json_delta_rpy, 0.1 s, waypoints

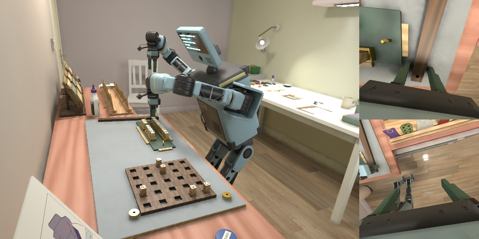R 365 -350 1257, 0 0 -100, 0 -100 0, 110. L 441 -77 1011, 0 0 -100, -15 -99 0, 46. Base. Camera 836 1257 1509, -37 -86 -35, -92 38 4

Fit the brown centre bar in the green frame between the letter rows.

{"right": {"position": {"x": 0.4, "y": 0.1, "z": 0.1}}, "left": {"position": {"x": 0.8, "y": -0.1, "z": 1.8}, "rotation": {"roll": -0.1, "pitch": 0.0, "yaw": -0.2}, "grip": 0.00}, "base": {"forward": 0.2, "left": 0.3, "turn_left": 0.0}}
